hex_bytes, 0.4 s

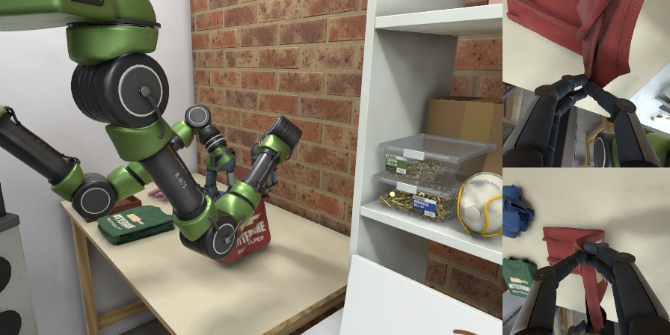R 34 381 1112, -2 95 30, 70 23 -68, 0, tips 0 -8 145, 12 5 147, -12 4 147. L -87 376 1006, 0 100 -8, 88 -4 -47, 0, tips 0 4 145, 12 -7 146, -12 -4 146. Base. Camera 587, 0 27 96, 100 0 0

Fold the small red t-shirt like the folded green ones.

7C1A537687E78338CCFFF8008008008008008008008008007279B081F81A8018DDFFF8008008008008008008008008008397F28E6
